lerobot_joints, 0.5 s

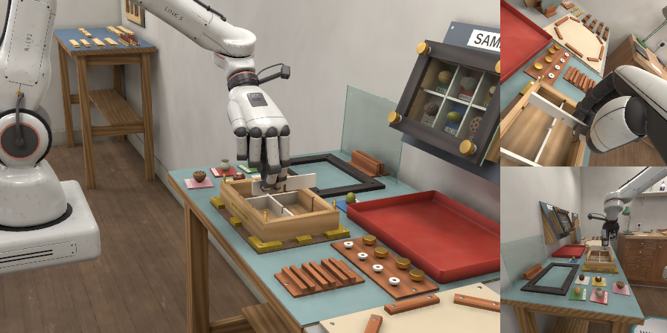R joints 5 7 118 -69 74 91, 517 -191 108, 0 -8 -100, -3 -100 8, 0, tips 22 55 175, 34 76 177, 8 77 177, -14 60 79, -31 59 72. Torso joints 469. Base. Camera 19 -1267 555, 37 87 -33, 92 -39 1
{"j1.pos": 4.9, "j2.pos": 6.6, "j3.pos": 117.5, "j4.pos": -68.6, "j5.pos": 74.4, "j6.pos": 91.2, "grip.pos": 0, "thumb_x.pos": 21.5, "thumb_y.pos": 55.2, "thumb_z.pos": 175.3, "index_x.pos": 33.8, "index_y.pos": 76.5, "index_z.pos": 177.5, "middle_x.pos": 8.4, "middle_y.pos": 76.8, "middle_z.pos": 177.1, "ring_x.pos": -13.9, "ring_y.pos": 60.1, "ring_z.pos": 79.3, "little_x.pos": -31.0, "little_y.pos": 59.4, "little_z.pos": 71.8, "t1.pos": 468.5, "forward.pos": 0.0, "left.pos": 0.0, "turn_left.pos": 0.0}

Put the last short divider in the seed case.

{"j1.pos": 4.7, "j2.pos": 8.6, "j3.pos": 117.5, "j4.pos": -68.1, "j5.pos": 73.9, "j6.pos": 93.3, "grip.pos": 0, "thumb_x.pos": 21.5, "thumb_y.pos": 66.2, "thumb_z.pos": 171.3, "index_x.pos": 32.1, "index_y.pos": 70.5, "index_z.pos": 175.2, "middle_x.pos": 8.2, "middle_y.pos": 70.9, "middle_z.pos": 174.2, "ring_x.pos": -14.1, "ring_y.pos": 60.4, "ring_z.pos": 79.1, "little_x.pos": -30.2, "little_y.pos": 58.9, "little_z.pos": 72.5, "t1.pos": 468.6, "forward.pos": 0.0, "left.pos": -0.1, "turn_left.pos": 0.0}
